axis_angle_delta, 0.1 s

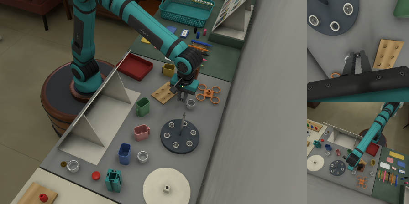R 760 -31 89, 0 1 -100, -98 -19 0, 14. Base. Camera 1049 -690 932, -35 52 -78, 81 58 3

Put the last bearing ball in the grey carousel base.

position: 4.6 -4.8 -0.2; rotation: -0.05 0.00 -1.00 9.2; gripper: 0.0
base: 0.0 0.0 0.0
